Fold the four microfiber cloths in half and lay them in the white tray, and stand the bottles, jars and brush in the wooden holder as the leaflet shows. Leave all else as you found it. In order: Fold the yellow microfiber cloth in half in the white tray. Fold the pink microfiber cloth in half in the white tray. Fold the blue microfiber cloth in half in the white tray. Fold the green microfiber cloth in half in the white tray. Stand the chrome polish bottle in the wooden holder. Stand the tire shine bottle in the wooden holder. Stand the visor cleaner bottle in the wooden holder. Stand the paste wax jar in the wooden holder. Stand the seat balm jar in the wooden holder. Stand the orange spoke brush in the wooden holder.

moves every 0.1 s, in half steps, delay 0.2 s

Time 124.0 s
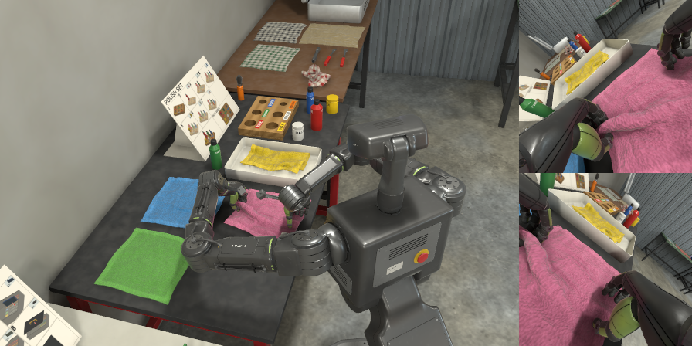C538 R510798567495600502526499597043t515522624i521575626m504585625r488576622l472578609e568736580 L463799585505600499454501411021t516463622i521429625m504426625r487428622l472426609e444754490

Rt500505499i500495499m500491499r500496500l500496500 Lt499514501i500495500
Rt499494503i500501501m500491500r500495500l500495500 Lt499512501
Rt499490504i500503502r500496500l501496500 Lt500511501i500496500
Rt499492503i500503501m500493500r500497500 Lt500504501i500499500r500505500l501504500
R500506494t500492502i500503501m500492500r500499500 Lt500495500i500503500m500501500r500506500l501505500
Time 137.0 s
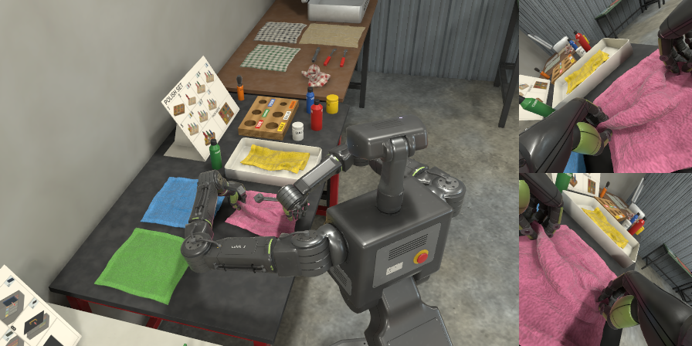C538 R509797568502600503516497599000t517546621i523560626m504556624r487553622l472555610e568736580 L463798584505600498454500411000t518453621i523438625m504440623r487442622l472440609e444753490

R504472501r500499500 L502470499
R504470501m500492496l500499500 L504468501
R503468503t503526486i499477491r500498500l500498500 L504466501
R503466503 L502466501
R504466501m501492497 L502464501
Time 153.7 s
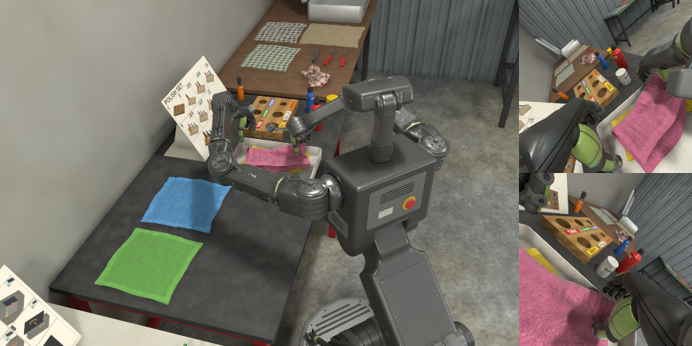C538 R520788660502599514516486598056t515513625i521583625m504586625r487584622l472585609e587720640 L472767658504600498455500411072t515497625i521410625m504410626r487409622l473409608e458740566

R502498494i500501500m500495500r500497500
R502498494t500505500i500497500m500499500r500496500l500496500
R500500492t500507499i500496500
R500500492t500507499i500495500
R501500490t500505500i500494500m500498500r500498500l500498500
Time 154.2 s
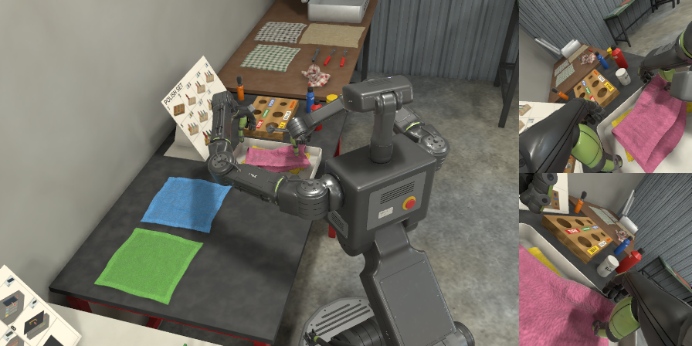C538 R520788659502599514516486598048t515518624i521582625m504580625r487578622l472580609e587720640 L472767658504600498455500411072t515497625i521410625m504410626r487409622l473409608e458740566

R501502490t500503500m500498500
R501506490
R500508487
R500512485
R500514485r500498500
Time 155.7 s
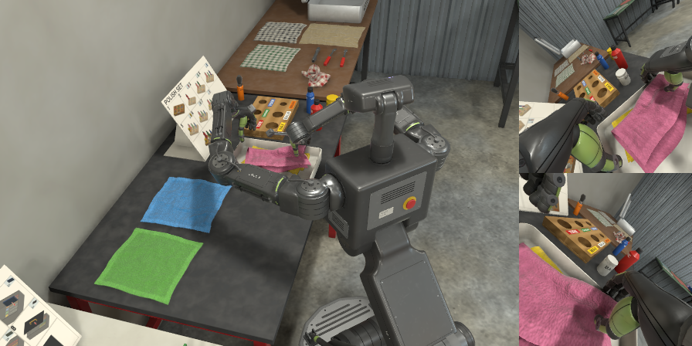C538 R520788657502598517516482597047t515524624i521587625m504586626r487580622l472577609e585721639 L472767658504600498455500411072t515497625i521410625m504410626r487409622l473409608e458740566

hold
Rr500499500
Rr500499500
hold
R500520487
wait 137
R502510492
R502500499t500497501i500490500l500502500
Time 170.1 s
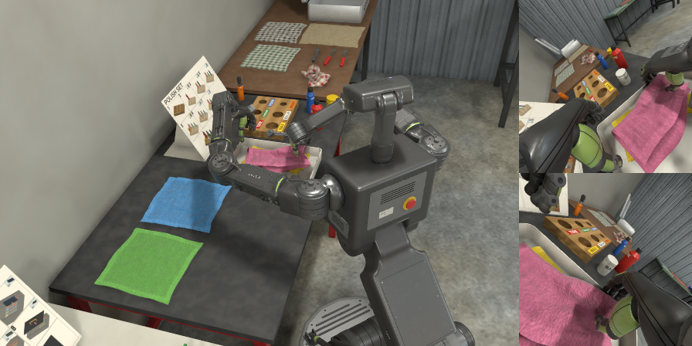C538 R520788656502598518516482597048t515524624i521587625m503587626r487582622l472577609e585721639 L472767658504600498455500411072t515497625i521410625m504410626r487409622l473409609e458740566

R504496499t500492501i500494500m500493500l500504500
R503498497t500490501i500496500l500505500
R500498492t500492500
R500500487
R498500485i500495499m501496499
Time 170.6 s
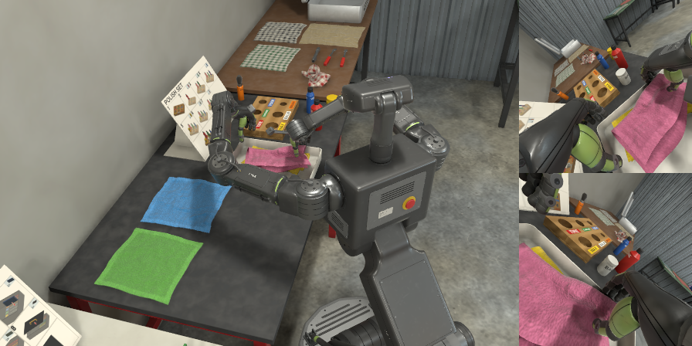C538 R520787656503599515516485598053t515515625i521583626m504583626r487580622l472582609e586720640 L472767658504600498455500411072t515497625i521410625m504410626r487409622l473409609e458740566

R499502483m501495499
R499504483i500494499m501494499
R498508485i500493500m501493499
R498512487i500492500
R500516487i500491500m500492499
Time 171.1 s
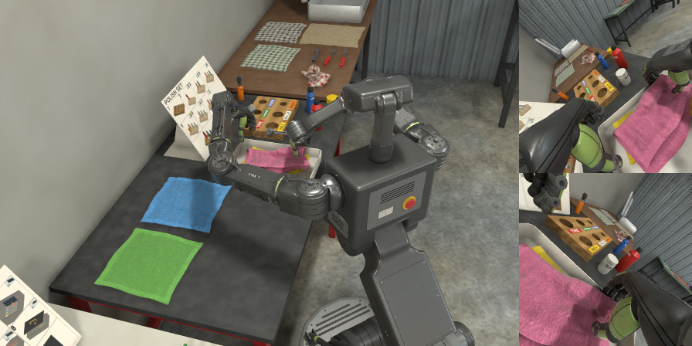C538 R519787654503599515516485597055t515514624i521584625m504584625r487580622l472582609e585720639 L472767658504600498455500411072t515497625i521410625m504410626r487409622l473409609e458739566

Ri499490499m500491499
Ri499489499m500490499
Rm501489499
R500514487i500488499m501488499
R500512487m501488500
R502504492i500487499m501487500
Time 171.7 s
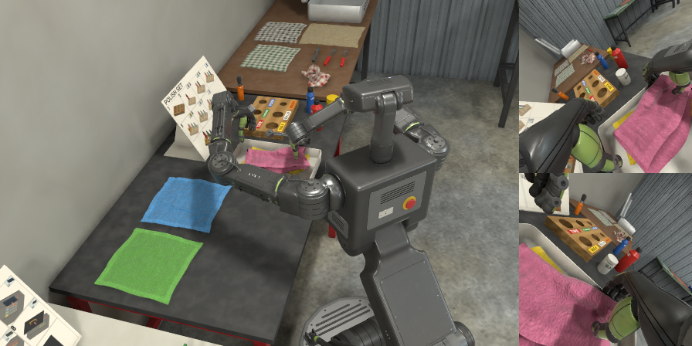C538 R519788654503599517516483597055t515514624i521583625m504584625r487580622l472582609e584720639 L472767658504600498455500411072t515497625i521410625m504410626r487409622l473409608e458740566

R503496497
R501494496i500488499m500488499
R500492494i500491499
Ri500494500m500495499
Ri500497500m500498499
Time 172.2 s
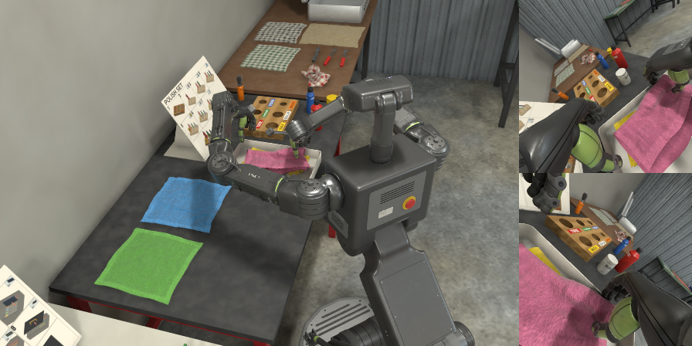C538 R520787654503599514516485598045t515514624i521574625m504574625r487580622l472582609e585719639 L472767658504600498455500411072t515497625i521410625m504410626r487409622l473409609e458740566

R501496496i500507501m500505501
R500498492i500509501m500508501
R500498487m500508501
R498498487i500504500
R499498489
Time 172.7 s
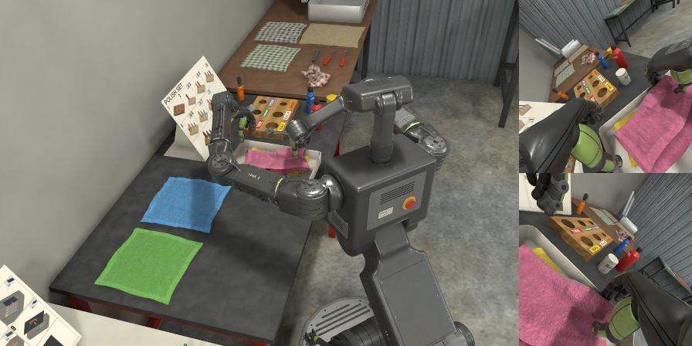C538 R519786652502599514516486598050t515513624i521579626m504578625r487580622l472582609e585719639 L472767658504600498455500411072t515497625i521410625m504410626r487409622l473409608e458739566

hold
hold
hold
R504502501
R504506501
R502508499
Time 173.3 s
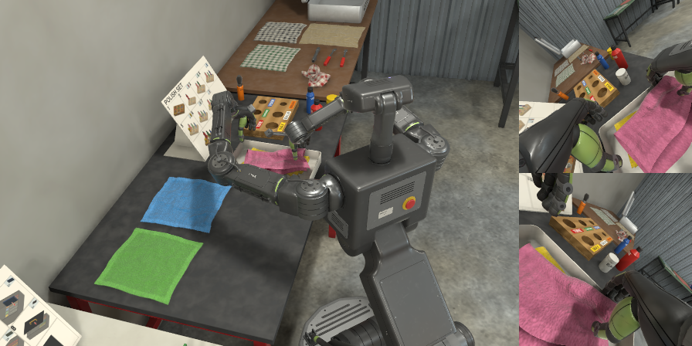C538 R519787651502599514515486598051t515513624i521580626m504580625r487580622l472582609e584719639 L472767658504600498455500411072t515497625i521410625m504410626r487409622l473409609e458739566

R502498499
R504496501
R503496503m500502500
hold
hold
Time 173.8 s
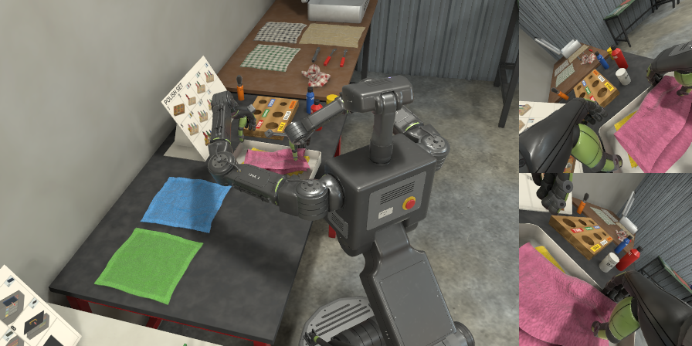C538 R519787652502599514515486598051t515513624i521580625m504579625r487580622l472582609e584720639 L472767658504600498455500411072t515497625i521410625m504410626r487409622l473409608e458740566

hold
R504492501m499502501
R504484501
R502480499
R502480499m500499500
R502486499
hold
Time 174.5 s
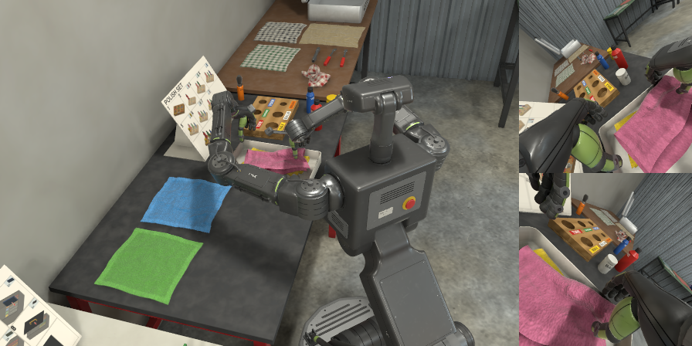C538 R519784652502599514515486598052t515513624i521580625m503582626r487580622l472582609e585718638 L472767658504600498455500411072t515497625i521410625m504410626r487409622l473409608e458740566

hold
hold
R502498494498500501500t500512500i500488500m500487500r500488500l500488500
R500496487496500501500
R499496481493500502500t500512500i500487500m500487500r500488500l500489500
R499494477491498502500t500509500l501495500
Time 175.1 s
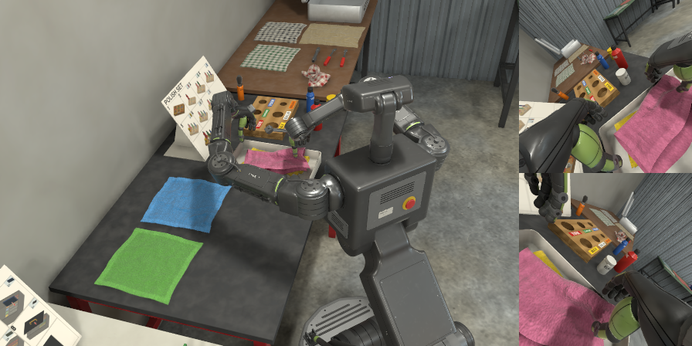C538 R518783651502599513516487598041t515518625i521575626m504575626r487575622l472576610e585717638 L472767658504600498455500411072t515497625i521410625m504410626r487409622l473409609e458740566

R499496477491498502500t500503500i500495500m500495500r500495500l500495500
R497496476491498502500t500504500
R497498474489500501500t500503499i500497499m500497499l500498500
R499500477489500503500t500509498i500495499m500497499
R498506479489498503500t500501500i501500500m500500499
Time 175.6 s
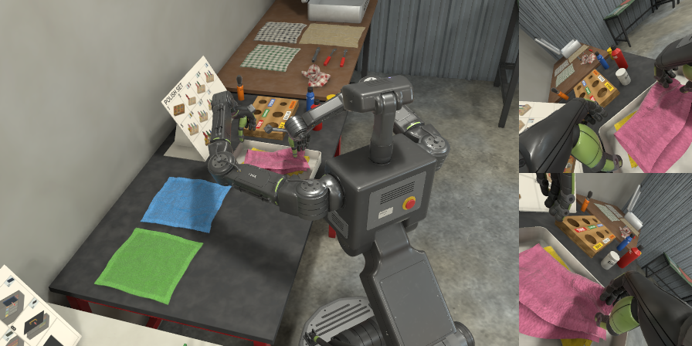C538 R517782645501600505514495599020t515529625i521564626m504564626r487564622l472566609e584718638 L472767658504600498455500411072t515497625i521410625m504410626r487409622l473409608e458740566

R498510479489498501500i500501500m500501500
R499512481489498501500
R499512481489498501500
R500514485491498502500
R501516490493500502500
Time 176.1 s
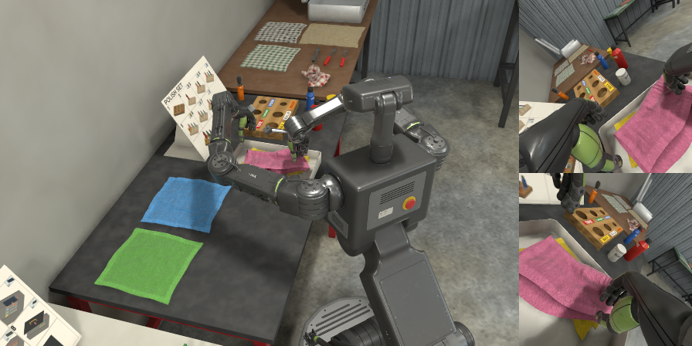C538 R516785639499600494513506599017t515531624i521563625m504563625r487564622l472566609e584720639 L472767658504600498455500411072t515497625i521410625m504410626r487409622l473409608e458740566

R504516495496500501500
R504516499
R504514501
R502510501
R502504501
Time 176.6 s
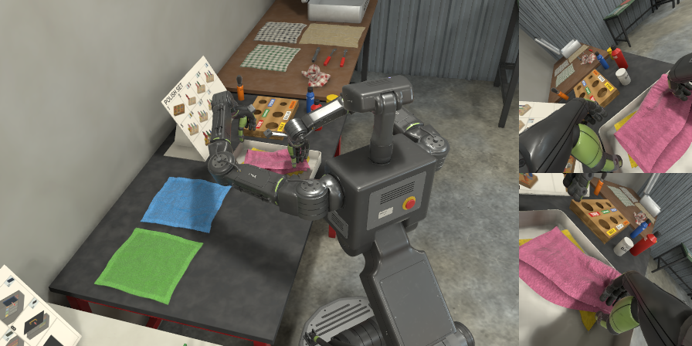C538 R516790637499599490513510599017t515531624i521563625m504563625r487564622l472566609e584723640 L472767658504600498455500411072t515497625i521410625m504410626r487409622l473409609e458740566

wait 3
R502498499
R502500499
hold
R502500499
hold
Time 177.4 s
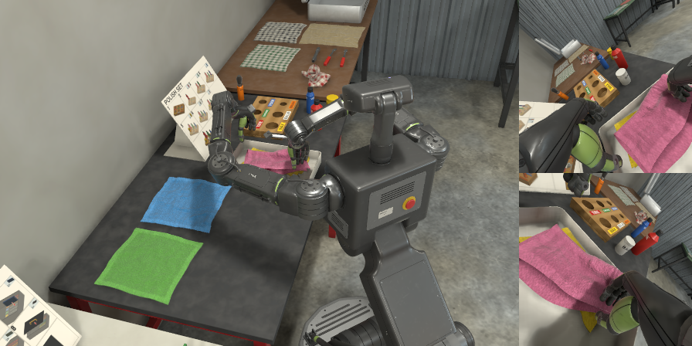C538 R516791637499599490513510599017t515531624i521563625m504563625r487564622l472566609e584724640 L472767658504600498455500411072t515497625i521410625m504410626r487409622l473409608e458740566

R502500499
hold
R502500499
hold
hold
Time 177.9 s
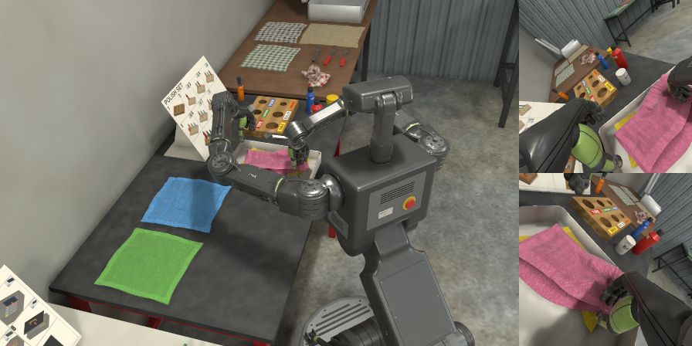C538 R516792637499599490513510599017t515531624i521563625m504563625r487564622l472566609e584724640 L472767658504600498455500411072t515497625i521410625m504410626r487409622l473409608e458740566

R502500499
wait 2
R502500499
R501500496
R500500494
R498498491
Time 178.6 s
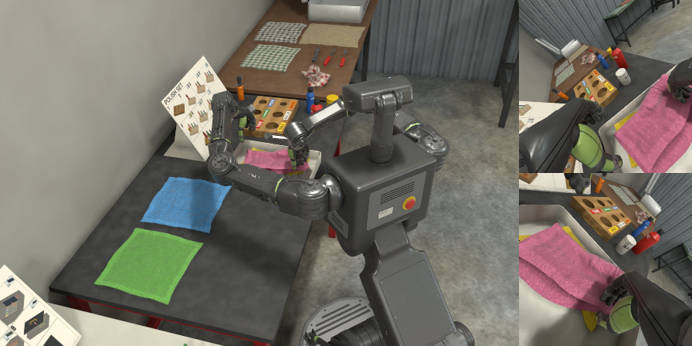C538 R516793637499599490513510599017t515531624i521563625m504563625r487564622l472566609e584724640 L472767658504600498455500411072t515497625i521410625m504410626r487409622l473409608e458740566

R499498489
R499500489
R499500489
R501500490
R501500490
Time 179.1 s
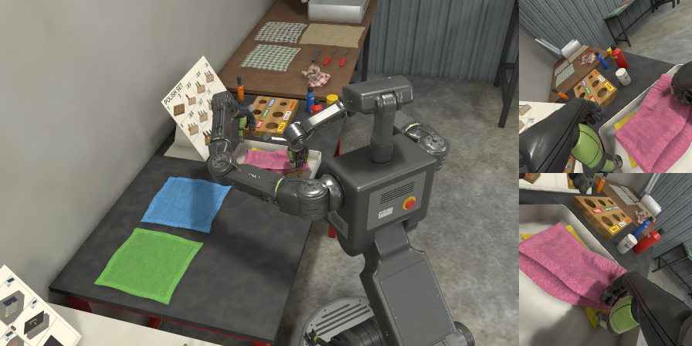C538 R515793635499599490513510599017t515531624i521563625m504563625r487564622l472566609e582725639 L472767658504600498455500411072t515497625i521410625m504410626r487409622l473409608e458740566

R498500491
R498498491
R500498494
hold
hold
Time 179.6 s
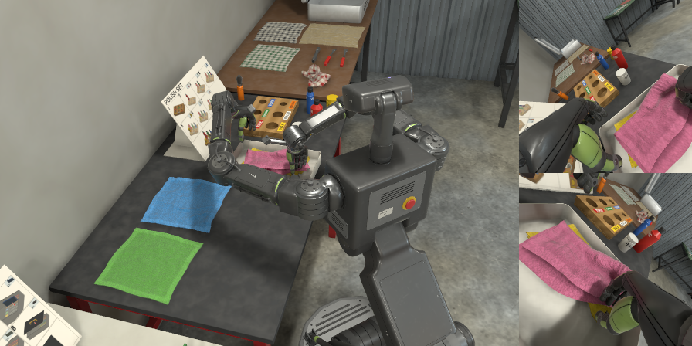C538 R514793632499599490513510599017t515531624i521563625m504563625r487564622l472566609e581725638 L472767658504600498455500411072t515497625i521410625m504410626r487409622l473409609e458740566

R502490499
R504484501
R507484506
R509488513
R509494517
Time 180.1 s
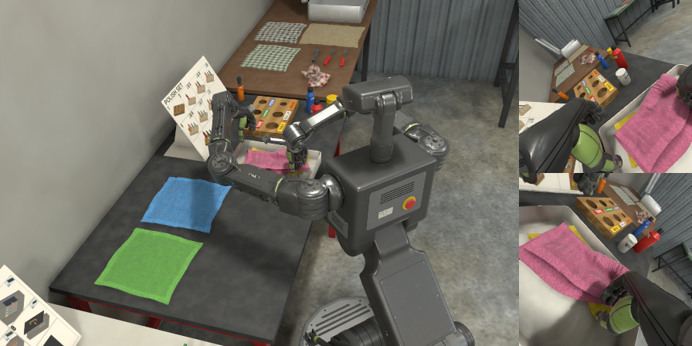C538 R514791633499599490513510599017t515531624i521563625m504563625r487564622l472566609e582724638 L472767658504600498455500411072t515497625i521410625m504410626r487409622l473409609e458740566

R511500520
R508506515
R506508508
R503506503
hold
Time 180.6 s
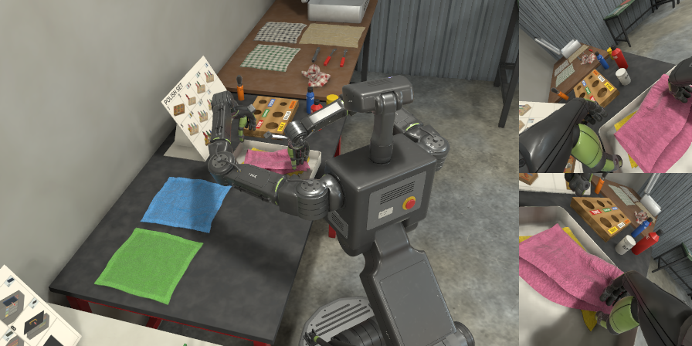C538 R516792637499599490513510599017t515531624i521563625m504563625r487564622l472566609e584724640 L472767658504600498455500411072t515497625i521410625m504410626r487409622l473409609e458740566

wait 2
R502498499
R502502499
R502506499
R502506499
R502506499
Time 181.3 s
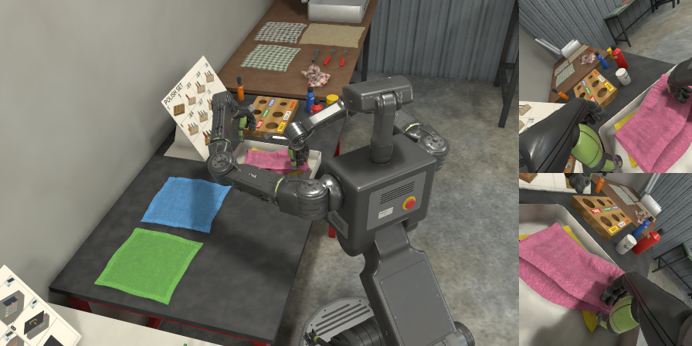C538 R516793637499599490513510599017t515531624i521563625m504563625r487564622l472566609e584725640 L472767658504600498455500411072t515497625i521410625m504410626r487409622l473409608e458740566

R502506499
R502506499
R502506499
R502498499
Ri500501501
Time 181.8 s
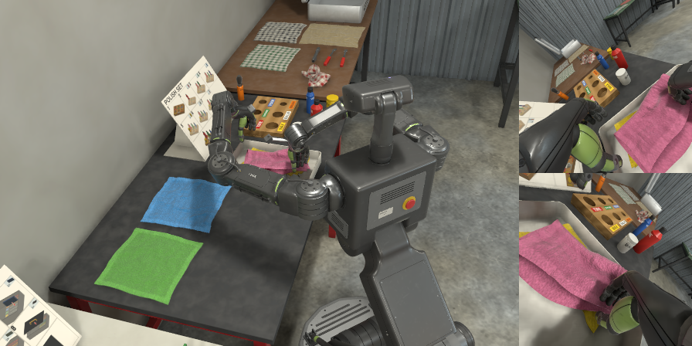C538 R516795637499600490513510599017t515531624i521563625m504563625r487564622l472566609e584726640 L472767658504600498455500411072t515497625i521410625m504410626r487409622l473409609e458740566

Rm501501501
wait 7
Rm499500500
hold
hold
R501498496
R500498492
R499500489i501501500
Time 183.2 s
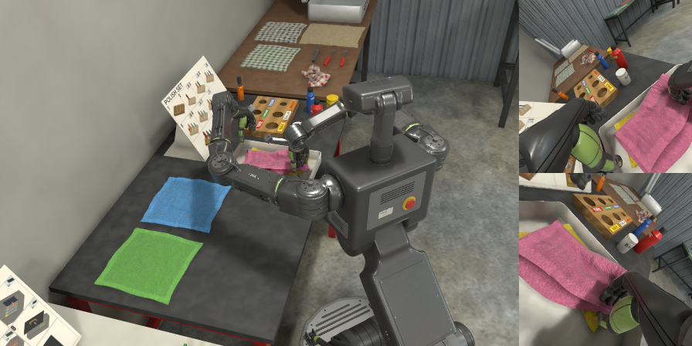C538 R516795637499599490513510599017t515531624i521563626m504563625r487564622l472566609e584725640 L472767658504600498455500411072t515497625i521410625m504410626r487409622l473409609e458740566

R499500489
R499498489
R497498489i500499499
R497500489i500498499m501500499
R499500489m501499499
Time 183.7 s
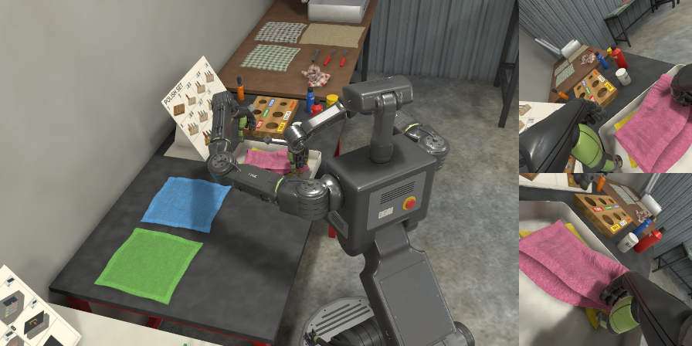C538 R515794635499600490513510599019t515531624i522565626m504564626r487564622l472566609e582725639 L472767658504600498455500411072t515497625i521410625m504410626r487409622l473409609e458740566

R499498489
R499498489i499498500m500499500
hold
hold
hold
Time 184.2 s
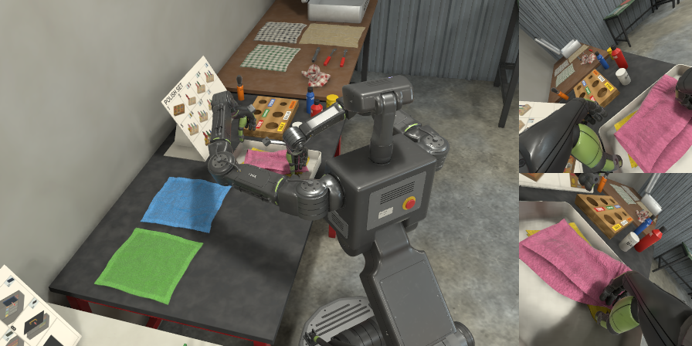C538 R514795632499599490513510599018t515531624i521564625m504563625r487564622l472566609e581725638 L472767658504600498455500411072t515497625i521410625m504410626r487409622l473409609e458740566

hold
R502494499
R502488499m500500501
R504482499
R506476502502502501500
R506472508506502500500i500501500
